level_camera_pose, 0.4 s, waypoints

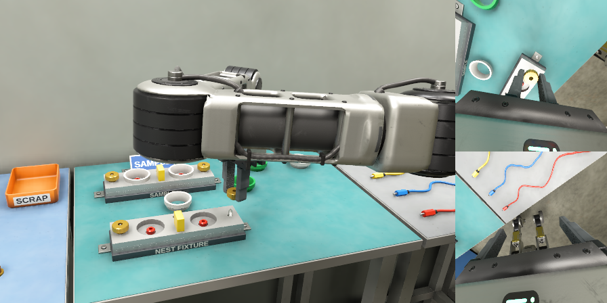R 598 212 774, 0 100 0, 100 0 -6, 110. L 31 403 708, 0 100 1, 60 0 -80, 29. Base. Camera 491, 2 41 91, 100 -4 0
R649553444500600500600500494110 L508601427500600501560500420029 B500500500

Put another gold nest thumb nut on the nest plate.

L506604425500600501565501424017
